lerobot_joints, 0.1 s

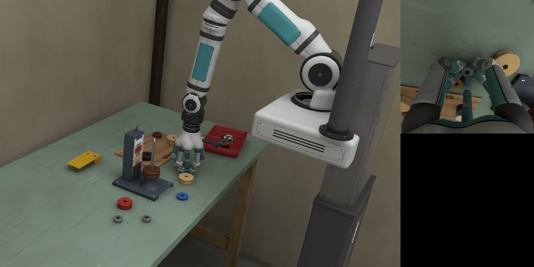R joints -12 48 125 0 7 -40, 432 83 15, 0 0 -100, 61 79 0, 22, tips 0 -18 146, 18 -6 147, 11 16 147, -11 15 147, -17 -6 147. Torso joints 788. Camera -269 1315 789, 43 -80 -41, -85 -52 12
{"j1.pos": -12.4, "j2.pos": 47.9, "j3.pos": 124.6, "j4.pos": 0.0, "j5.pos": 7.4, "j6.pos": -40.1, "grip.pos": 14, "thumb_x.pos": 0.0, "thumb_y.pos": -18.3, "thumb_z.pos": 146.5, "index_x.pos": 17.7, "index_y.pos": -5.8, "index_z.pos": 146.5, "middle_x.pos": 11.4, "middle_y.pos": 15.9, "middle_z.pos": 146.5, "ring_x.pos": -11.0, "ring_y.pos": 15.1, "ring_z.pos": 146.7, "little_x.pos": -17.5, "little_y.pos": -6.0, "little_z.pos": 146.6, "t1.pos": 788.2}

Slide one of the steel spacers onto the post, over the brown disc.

{"j1.pos": -12.5, "j2.pos": 47.3, "j3.pos": 124.9, "j4.pos": -0.4, "j5.pos": 7.8, "j6.pos": -40.2, "grip.pos": 4, "thumb_x.pos": 0.0, "thumb_y.pos": -9.2, "thumb_z.pos": 141.8, "index_x.pos": 6.8, "index_y.pos": -2.8, "index_z.pos": 140.4, "middle_x.pos": 4.6, "middle_y.pos": 6.3, "middle_z.pos": 140.0, "ring_x.pos": -3.0, "ring_y.pos": 5.1, "ring_z.pos": 140.7, "little_x.pos": -5.5, "little_y.pos": -2.0, "little_z.pos": 140.6, "t1.pos": 788.3}
